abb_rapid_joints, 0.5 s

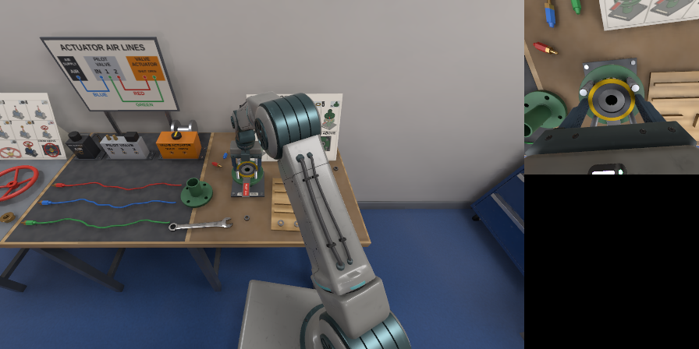R joints -33 47 -4 80 4 53 19, 583 307 107, 0 0 -100, 14 -99 -1, 85. Torso joints 534. Base. Camera 1 162 741, 65 10 -75, 14 -99 0
MoveAbsJ [-33.0,47.4,-4.4,80.0,4.4,52.8,19.0], vmax, fine, tool0;
g_MoveTo 85.1;
Set_torso [533.6];
Set_base [0.0,0.0,0.0];

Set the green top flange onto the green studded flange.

MoveAbsJ [-33.0,46.4,-4.4,79.8,4.3,53.8,19.1], vmax, fine, tool0;
g_MoveTo 96.1;
Set_base [-0.1,0.0,0.0];
